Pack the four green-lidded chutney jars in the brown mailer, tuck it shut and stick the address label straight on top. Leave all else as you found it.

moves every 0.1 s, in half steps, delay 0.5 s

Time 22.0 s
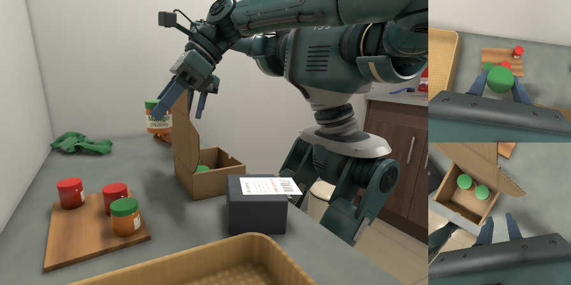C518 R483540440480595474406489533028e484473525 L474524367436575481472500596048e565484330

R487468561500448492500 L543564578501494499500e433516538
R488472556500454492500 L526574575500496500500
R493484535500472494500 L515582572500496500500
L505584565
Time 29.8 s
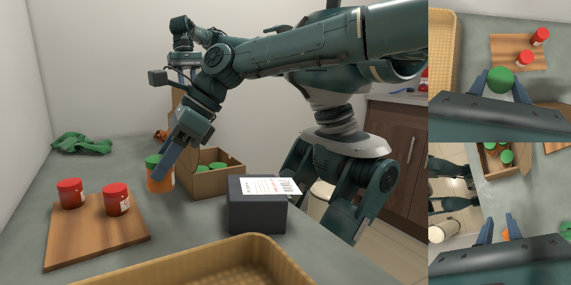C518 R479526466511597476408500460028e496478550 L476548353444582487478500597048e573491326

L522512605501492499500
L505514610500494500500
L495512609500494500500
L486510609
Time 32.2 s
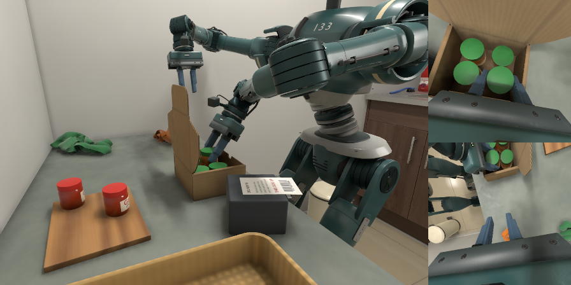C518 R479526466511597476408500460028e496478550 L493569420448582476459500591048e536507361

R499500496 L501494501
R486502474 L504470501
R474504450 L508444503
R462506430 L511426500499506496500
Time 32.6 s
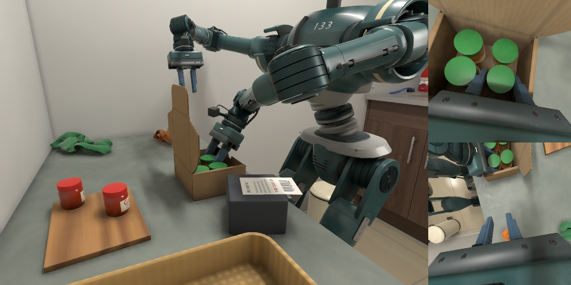C518 R479526466511597476408500460028e496478550 L493575420448582476459500591056e536509362

R458506420 L516418496497514491493
R454506416499498501500e463486416 L517422478493528484500
R454506413e467488412 L516430459492540480488
R453506412e471494408 L513436448492546477500
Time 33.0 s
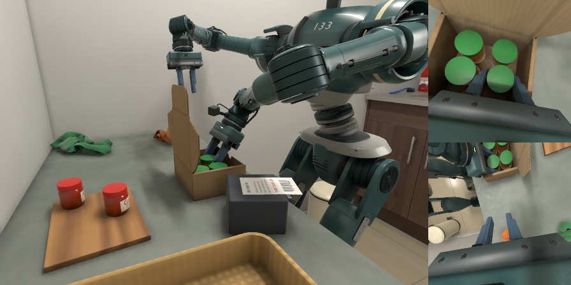C518 R477526464511597476408500460028e495477548 L493572420447582476459500591054e536508362

R455508415 L512440444495548477496
R461506429 L506442441495548480500
R468504442 L502444436495548480495
R480502466 L498452438496548482500
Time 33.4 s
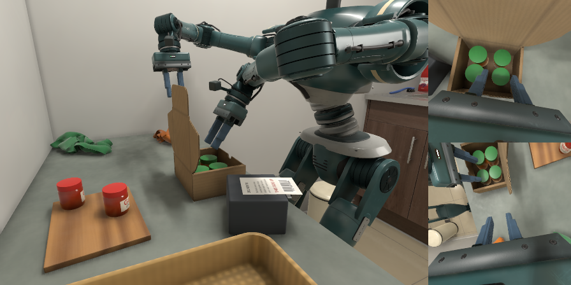C518 R468527448511597477409501459028e486475531 L496556418450584480470505595047e537497356

L491454436497552483495
L485462436497552486500
L479470436500550489500
L469478435502552487500
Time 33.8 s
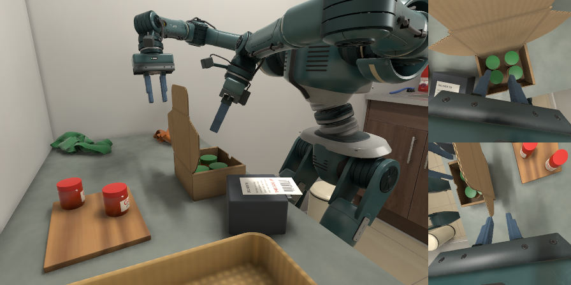C518 R460528432511597477409501459028e481475512 L499544408458590491501511599038e550486341

L462486436503552489500
L455494437503552492500
L452502440504552493500
L451504447506548494500
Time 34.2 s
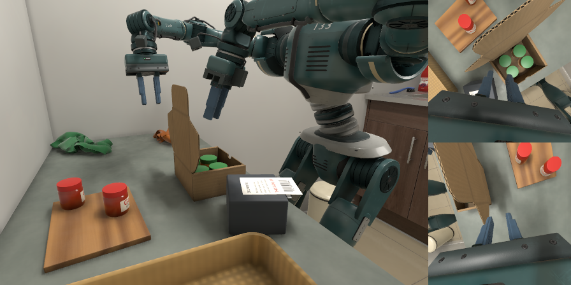C518 R457529426511597476409501459028e480475507 L497533394468595502539511592028e561482333

R500500500 L455504454506542497500
L473504473503526500500
L490502490
L499500499499502501500
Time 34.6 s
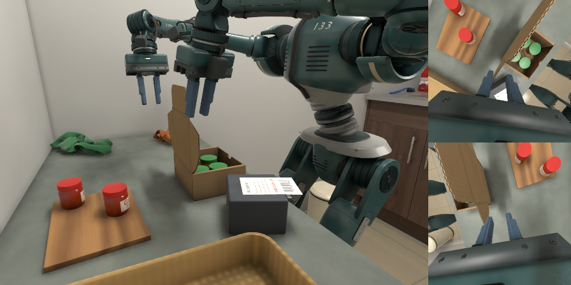C518 R456529426511597476409500459028e480475507 L490528380479597514571505570028e563484331

hold
hold
B498500500
B490499500
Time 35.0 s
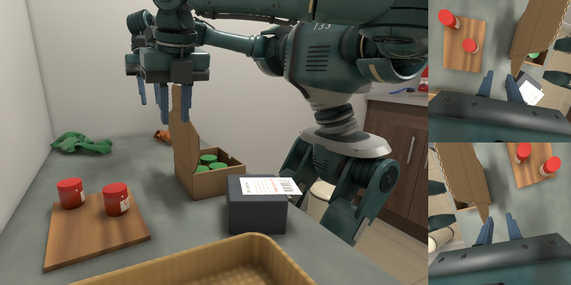C518 R456529426511597476409500459028e480475507 L480529369490597524591499542028e558487335

B477498500
B468498500
B469498500
B482499500
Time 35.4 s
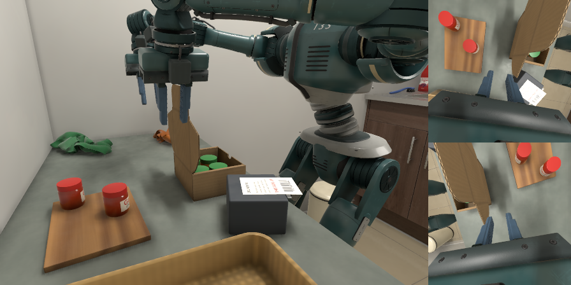C518 R457529426511597476409500459028e480475507 L480529369489597523591500542028e557487335

hold
hold
hold
hold
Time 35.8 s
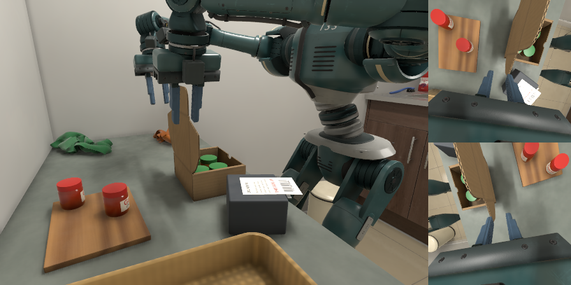C518 R464529430511597476409500459028e488475511 L487529373489597523591500542028e565487339

hold
hold
R496530501500498503500 L494528503500504500500
R493556501 L491552506500506503500
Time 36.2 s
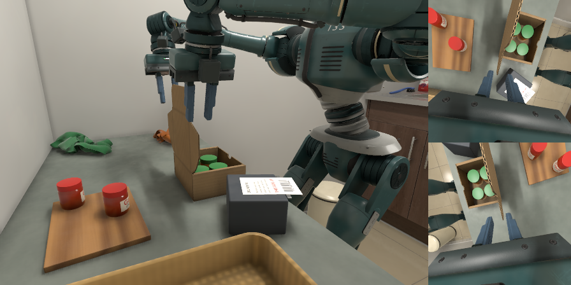C518 R468529432511597476409500459028e492475514 L491529375489597523591500542028e569487341

R493556501 L493554504
R497540500 L497540503500502500500
R500526500 L500526503
R501520501 L500518500
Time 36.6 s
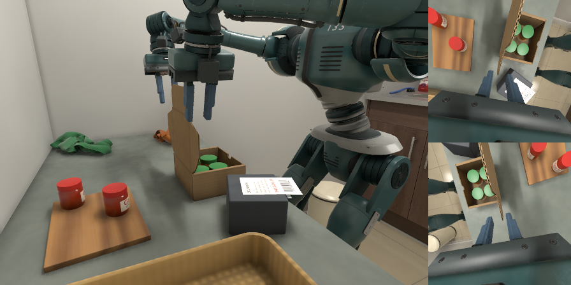C518 R468529432511597476409500459028e492475513 L491529375489597523591500542028e569487341

L499510499
hold
hold
R500500500499498501472 L500500500499500501472
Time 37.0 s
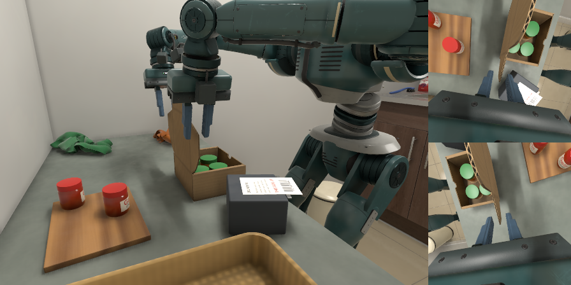C518 R467538432510597476409499458028e491480513 L490538376489597524592501539028e568491342

hold
R500500500500500500500 L500500500500500500500
hold
hold
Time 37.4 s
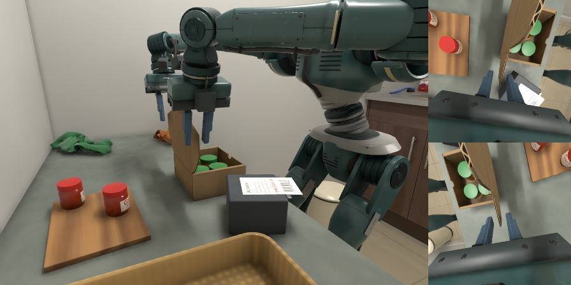C518 R467542432510597476409499458028e490481514 L490542376489597524592501539028e568493342

hold
R501500499500502500500 L501500501500498500500
R507500501500514500500 L506500503500484500500
R511500503499528501500 L511500506500470500500
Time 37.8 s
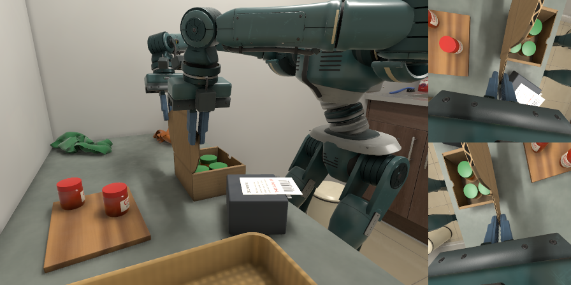C518 R467542432510597476409498458003e490481514 L490542376489597523592501539005e568493342

R514500503499536501500 L513500507500464500500
R514500503500536500500 L511500509500464500500
R514500500500536500500 L511500511501464499500
R514500500500536500500e504480504 L511500511501464499500
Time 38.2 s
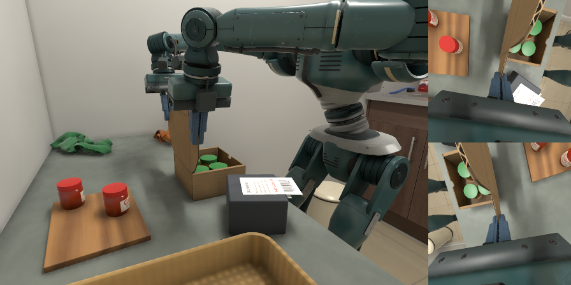C518 R467542432510597476409499459002e490481514 L490542376489597523592501539001e568493341

R516500499500536500500 L510500513500462500500
R516500499500536500500 L510500513500462500500
R516500496500536500500 L508498514501464499500
R514498494500536500500 L508498514501464499500
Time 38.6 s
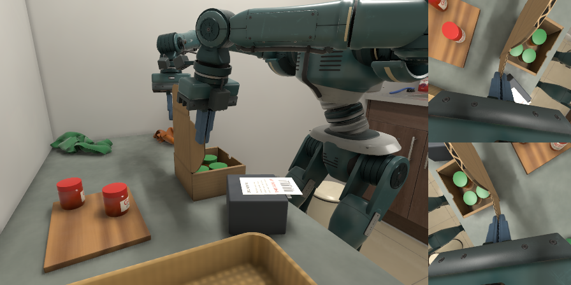C518 R470542433503596474401499485002e491479518 L493542378482597519578502563001e572492339

R514498494500536500500 L506498514500464500500
R516498493501536501500 L506498514500464500500e499486501
R514498492501536501500 L504498516500464500500
R514498492500536500500 L504498516500464500500
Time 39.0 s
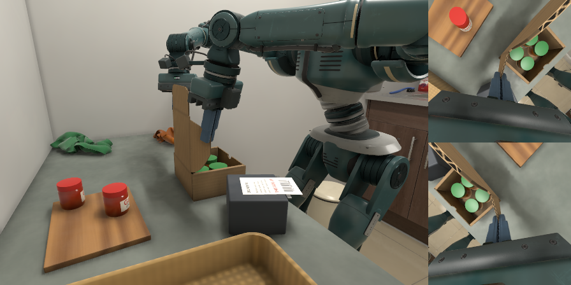C518 R474542433496596473401499512002e492476519 L495542380477596514558501582001e574491337

R513498490500536500500 L503498517500464500500
R513498490500536500500e504478476 L503498517501464501500
R513498487501536501500 L501498518501464501500
R513498487501536501500 L500498517500466500500
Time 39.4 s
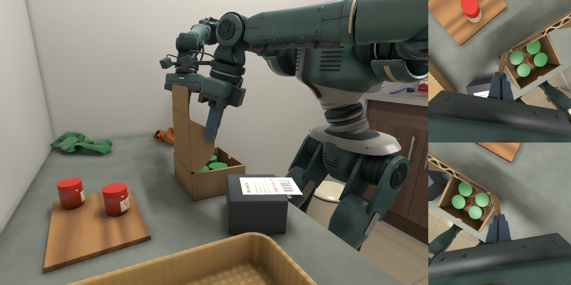C518 R476542433490596475407499536002e493473518 L497542383475596509536501593001e574490337

R511498489500534500500 L497498517500466500500
R511498486500534500500 L497498517500464500500
R510498485500536500500 L497498517500464500500
R510498485500536503500 L496498516499466501500
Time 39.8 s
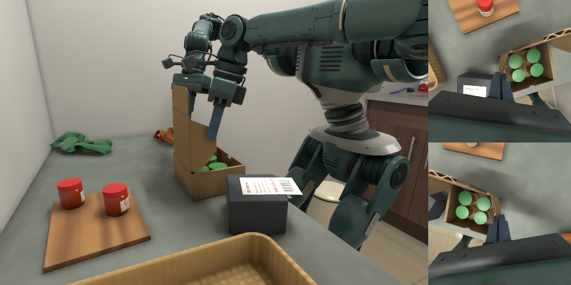C518 R480542431483596479422500562002e493469515 L498542386473596501506500600001e572488339

R510498485500536503500 L494498517499466501500
R509498486500532503500 L496500516500466503500
R513504493494518514500 L506506514494480514500
R521512502488506528500 L518512513487494527500
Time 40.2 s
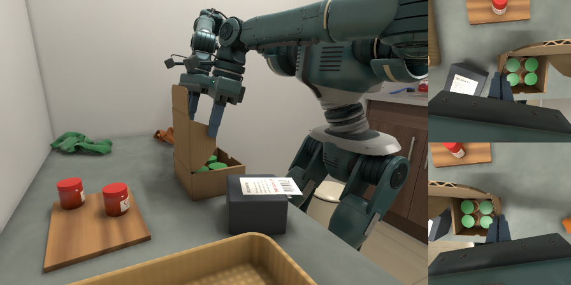C518 R482542428478596484442500581002e494466509 L497542389474596494479500598001e568488342

R524516507487500535500 L524518513484502532500
R524518507487498535500e507486482 L523520512484502532500e507504493
R521520507487498535500e506494472 L520522511484502532500
R520522506487498535500 L520522511484502532500
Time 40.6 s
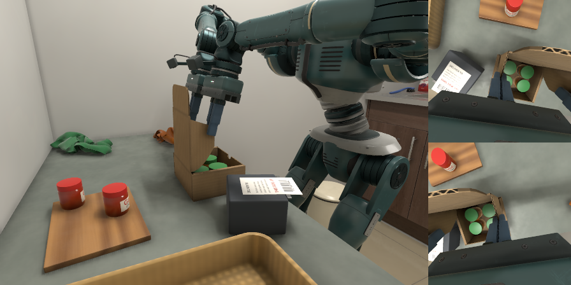C518 R484542426473596489464500593002e495465502 L497542393474596487455500589001e563487346

R520524506487498535500 L520526511484502532500
R518526504488498534500 L517526511484502532500
R517526503488498534500 L515528510484502532500
R516526502490498532500e502542439 L513526510486502531500
